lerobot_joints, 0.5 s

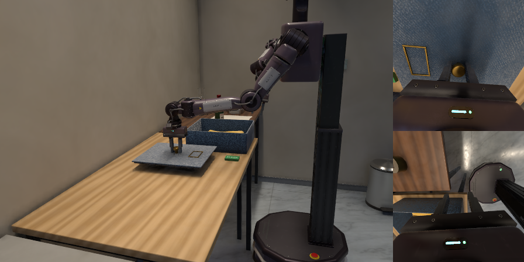R joints 86 67 -121 139 -63 -34 65, 280 -224 927, 14 -1 -99, -99 0 -14, 45. L joints 33 7 10 54 -10 -87 -92, 603 328 845, 0 0 -100, 100 0 0, 31. Torso joints 831. Base. Camera 59 1607 1333, 31 -91 -27, -95 -31 -4
{"right_j1.pos": 86.1, "right_j2.pos": 66.8, "right_j3.pos": -121.2, "right_j4.pos": 138.8, "right_j5.pos": -63.1, "right_j6.pos": -34.1, "right_j7.pos": 65.0, "right_grip.pos": 41, "left_j1.pos": 32.6, "left_j2.pos": 7.0, "left_j3.pos": 9.8, "left_j4.pos": 54.3, "left_j5.pos": -9.7, "left_j6.pos": -87.4, "left_j7.pos": -92.3, "left_grip.pos": 28, "t1.pos": 830.9, "forward.pos": 0.0, "left.pos": 0.0, "turn_left.pos": 0.0}

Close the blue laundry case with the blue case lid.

{"right_j1.pos": 86.1, "right_j2.pos": 66.8, "right_j3.pos": -121.2, "right_j4.pos": 138.8, "right_j5.pos": -63.1, "right_j6.pos": -34.1, "right_j7.pos": 64.9, "right_grip.pos": 41, "left_j1.pos": 32.0, "left_j2.pos": 6.4, "left_j3.pos": 11.0, "left_j4.pos": 60.2, "left_j5.pos": -10.7, "left_j6.pos": -92.7, "left_j7.pos": -91.9, "left_grip.pos": 0, "t1.pos": 831.0, "forward.pos": 0.0, "left.pos": -0.2, "turn_left.pos": 0.0}
